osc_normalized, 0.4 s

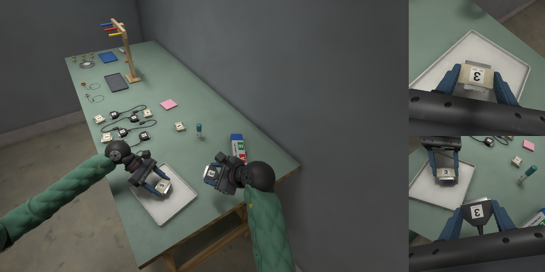R 647 276 150, -23 71 -66, 72 58 38, 53. L 492 380 39, 51 -59 -62, -76 -65 -1, 59. Camera 415 -72 748, 35 61 -71, 88 -48 2

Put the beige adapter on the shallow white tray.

[0.000, -0.001, 0.000, 0.000, 0.000, 0.000, 0.22, -0.011, 0.002, -0.088, 0.001, 0.013, 0.014, 0.10]
